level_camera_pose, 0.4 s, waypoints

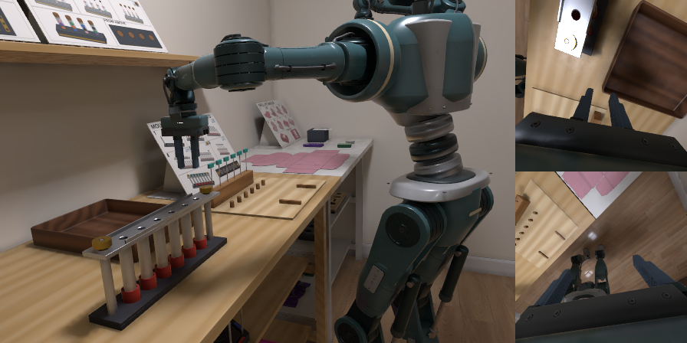R 378 -46 1398, 0 100 0, 80 0 60, 110. L -188 190 953, -1 100 -1, -96 0 27, 30. Base. Camera 377, -1 23 97, 100 5 0
R594489600500600500580500560110 L453548488499600499404500527030 B500500500

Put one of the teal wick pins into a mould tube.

L461547528500600500407500537030
